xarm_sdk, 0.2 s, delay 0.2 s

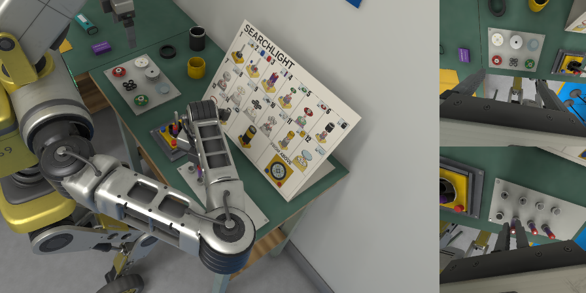R 321 -200 74, 0 0 -100, 59 -80 0, 13. L 295 215 216, 0 0 -100, 0 -100 0, 110. Base. Camera 89 -610 860, 32 46 -83, 87 -49 6
right.set_servo_cartesian([321.4, -199.5, 73.8, -179.9, -0.2, 36.4])
right.set_gripper_position(97)
left.set_servo_cartesian([294.9, 214.9, 216.4, -180.0, -0.1, 0.1])
left.set_gripper_position(850)
base.move(0.0, 0.0, 0.0)

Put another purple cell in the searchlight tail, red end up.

right.set_servo_cartesian([348.6, -114.3, 100.7, -179.9, -0.1, 36.5])
right.set_gripper_position(67)
left.set_servo_cartesian([295.2, 215.3, 216.2, -180.0, -0.1, 0.1])
